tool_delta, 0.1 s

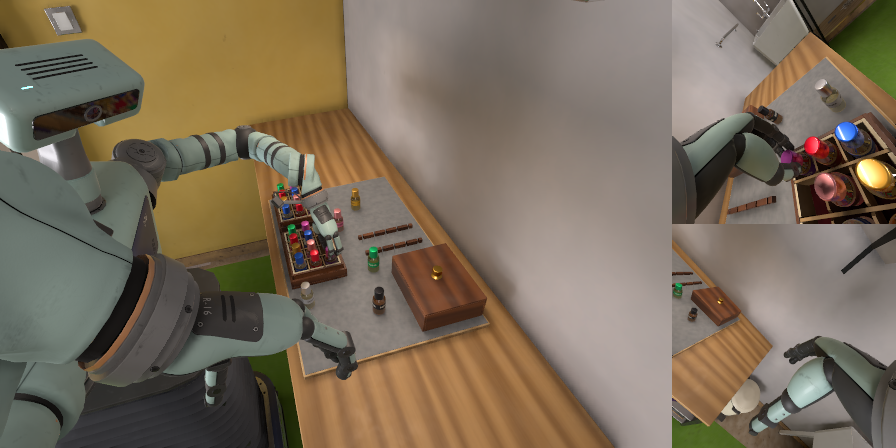R -63 266 137, 0 100 0, 96 0 27, 81, tips 13 -10 103, 18 89 104, 3 90 105. L -58 597 622, 3 100 2, -57 0 82, 16, tips 13 -24 104, 18 -52 105, 3 -52 105. Base. Camera 685, -4 64 77, 100 7 0

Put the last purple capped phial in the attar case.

R500500500 L500500501500500500501t500501500i500499500m500499500 B500500500
